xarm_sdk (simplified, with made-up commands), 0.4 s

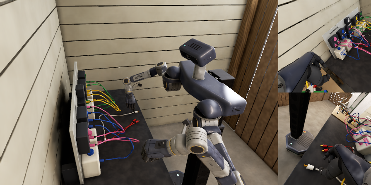R 296 -450 62, -10 -5 -99, 5 100 -5, 16, tips 14 25 124, 15 69 126, 6 43 74, -10 40 66, -22 39 60. L 406 341 386, 12 -25 -96, -88 43 -22, 12, tips 15 -28 124, 16 -66 125, 6 -44 75, -10 -40 66, -21 -39 59. Base. Camera 598 864 1014, -22 -83 -51, -97 24 2
right.set_servo_cartesian([296.5, -449.7, 62.5, -177.1, -5.3, 177.0])
right.set_gripper_position(143)
right.move_thumb(14.4, 25.1, 123.8)
right.move_index(15.1, 69.2, 126.0)
right.move_middle(6.1, 43.4, 74.4)
right.move_ring(-9.8, 40.3, 66.1)
right.move_little(-21.6, 38.8, 59.6)
left.set_servo_cartesian([406.1, 341.4, 386.2, -167.2, -9.8, -118.3])
left.set_gripper_position(110)
left.move_thumb(14.5, -27.6, 124.2)
left.move_index(15.5, -66.1, 125.3)
left.move_middle(6.4, -43.9, 74.8)
left.move_ring(-9.9, -39.9, 66.1)
left.move_little(-21.3, -39.3, 59.4)
base.move(0.0, 0.0, 0.0)

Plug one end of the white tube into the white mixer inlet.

right.set_servo_cartesian([296.0, -464.2, 61.6, -179.8, -5.3, 185.7])
right.set_gripper_position(148)
right.move_thumb(13.7, 24.3, 124.5)
right.move_index(15.6, 68.9, 126.0)
right.move_middle(6.0, 43.2, 73.8)
right.move_ring(-9.9, 40.4, 66.2)
right.move_little(-21.4, 38.7, 59.6)
left.set_servo_cartesian([406.2, 341.4, 386.3, -167.2, -9.8, -118.4])
left.set_gripper_position(109)
left.move_thumb(14.7, -28.0, 124.2)
left.move_index(15.4, -66.1, 125.3)
left.move_middle(6.3, -43.9, 74.7)
left.move_ring(-10.0, -39.9, 65.5)
left.move_little(-20.7, -39.3, 58.6)
base.move(-0.1, 0.0, 0.0)
